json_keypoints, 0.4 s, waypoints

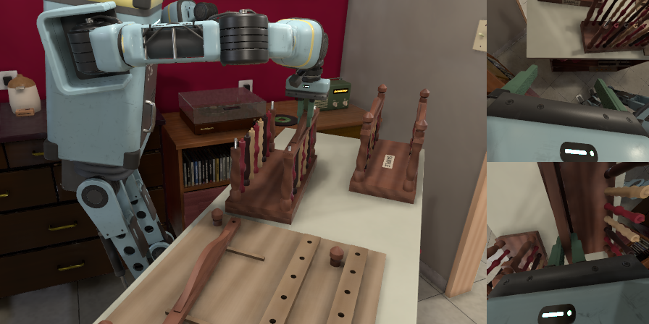R 514 -119 215, 0 1 -100, -92 39 1, 13. L 339 351 296, 49 -42 -76, -64 -77 0, 110. Base. Camera 265 -1178 585, 7 90 -42, 100 -7 2
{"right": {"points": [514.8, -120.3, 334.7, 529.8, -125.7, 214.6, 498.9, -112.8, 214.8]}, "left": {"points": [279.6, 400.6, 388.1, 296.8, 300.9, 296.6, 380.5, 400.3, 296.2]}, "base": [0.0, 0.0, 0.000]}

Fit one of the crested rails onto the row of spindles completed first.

{"right": {"points": [514.6, -120.7, 322.4, 523.6, -123.2, 202.3, 504.8, -115.3, 202.5]}, "left": {"points": [280.0, 400.5, 388.2, 297.1, 300.7, 296.6, 380.9, 400.2, 296.3]}, "base": [-0.1, 0.0, 0.000]}
